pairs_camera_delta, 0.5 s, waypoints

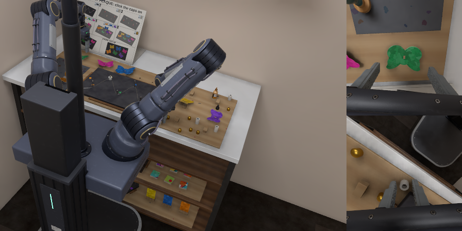R -62 24 1544, -13 75 65, -93 13 -33, 30. L -509 -373 1842, -13 74 65, -87 -40 28, 95. Base. Camera 1905, 13 -75 -65

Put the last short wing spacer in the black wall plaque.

R: position x=+0 y=+0 z=+1 grip=-17 | L: position x=+0 y=+0 z=+0 | base forward=+0 left=+0 turn_left=+0.0
